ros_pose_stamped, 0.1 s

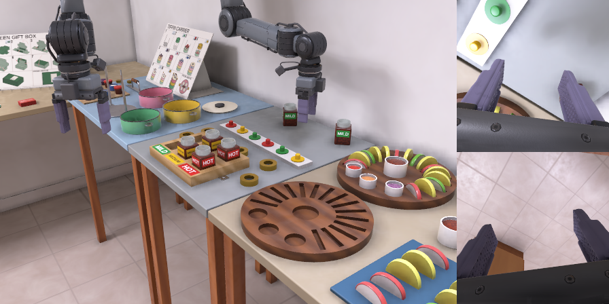R 546 -275 208, 5 0 -100, 49 87 3, 94. L 464 363 119, 0 -1 -100, -68 73 0, 68. Base. Camera 1561 -265 573, -86 29 -42, 33 94 -3
right_pose: {position: {x: 0.5459, y: -0.2755, z: 0.2084}, orientation: {x: 0.256, y: 0.966, z: 0.007, w: 0.023}}
right_gripper: {position: 0.0940}
left_pose: {position: {x: 0.4640, y: 0.3627, z: 0.1189}, orientation: {x: 0.365, y: -0.931, z: 0.003, w: 0.002}}
left_gripper: {position: 0.0676}
base: {forward: 0.0000, left: 0.0000, turn_left: 0.000}

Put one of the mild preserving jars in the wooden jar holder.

right_pose: {position: {x: 0.5457, y: -0.2758, z: 0.2085}, orientation: {x: 0.256, y: 0.966, z: 0.007, w: 0.023}}
left_pose: {position: {x: 0.4621, y: 0.4144, z: 0.1119}, orientation: {x: 0.410, y: -0.912, z: -0.001, w: -0.001}}
base: {forward: 0.0002, left: -0.0002, turn_left: 0.000}
